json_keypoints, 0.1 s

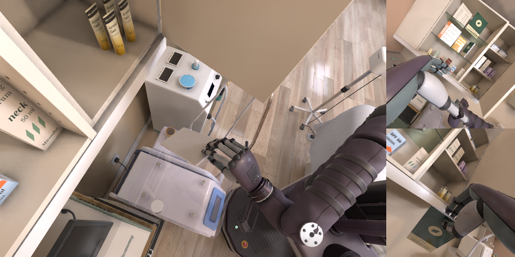R 481 -455 1271, 34 -83 -44, 15 -42 90, 0, tips 17 25 138, 21 41 140, 3 40 139, -12 41 135, -28 45 121. L 338 76 1516, -2 -99 -11, -96 5 -26, 114, tips 15 24 137, 21 -109 141, 4 -109 141, -13 -110 136, -28 -111 118. Camera 629 -352 1745, -27 -34 -90, -91 41 11
{"right": {"points": [439.6, -355.5, 1324.4, 479.3, -450.5, 1261.9, 482.4, -459.0, 1280.1], "thumb": [16.7, 24.9, 137.9], "index": [20.8, 40.7, 140.3], "middle": [3.4, 39.9, 139.3], "ring": [-11.7, 41.1, 134.5], "little": [-27.6, 45.1, 120.8]}, "left": {"points": [340.6, 195.6, 1528.9, 273.3, 79.7, 1498.3, 402.6, 73.0, 1533.5], "thumb": [15.0, 24.4, 137.4], "index": [21.1, -109.3, 140.6], "middle": [4.0, -109.3, 140.5], "ring": [-12.6, -110.0, 135.9], "little": [-28.0, -111.1, 118.1]}}

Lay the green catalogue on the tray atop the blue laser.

{"right": {"points": [446.4, -344.1, 1268.7, 474.6, -435.9, 1196.0, 477.6, -446.1, 1212.9], "thumb": [17.5, 52.8, 128.2], "index": [15.9, 16.7, 124.3], "middle": [5.6, 28.0, 131.3], "ring": [-11.6, 39.9, 133.8], "little": [-27.6, 45.0, 120.8]}, "left": {"points": [340.8, 195.7, 1528.9, 273.5, 79.8, 1498.2, 402.8, 73.1, 1533.4]}}
